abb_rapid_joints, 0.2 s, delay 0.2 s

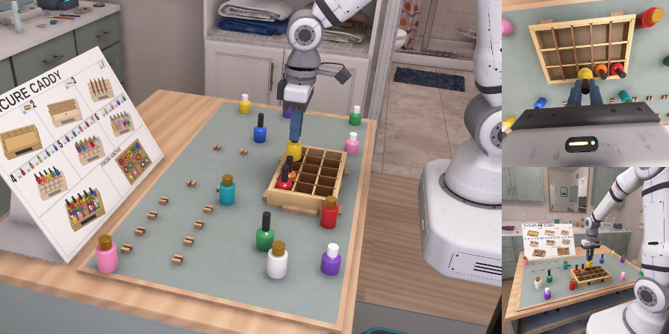R joints -8 11 122 0 47 8, 467 56 133, 0 0 -100, 1 100 0, 14. Torso joints 522. Base. Camera 336 1026 601, 20 -84 -50, -97 -25 4
MoveAbsJ [-7.8,11.4,121.9,0.0,46.7,8.2], vmax, fine, tool0;
g_MoveTo 13.8;
Set_torso [522.0];
Set_base [0.0,0.0,0.0];

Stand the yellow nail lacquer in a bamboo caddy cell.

MoveAbsJ [-7.7,15.0,124.0,0.0,41.0,8.1], vmax, fine, tool0;
g_MoveTo 0.0;
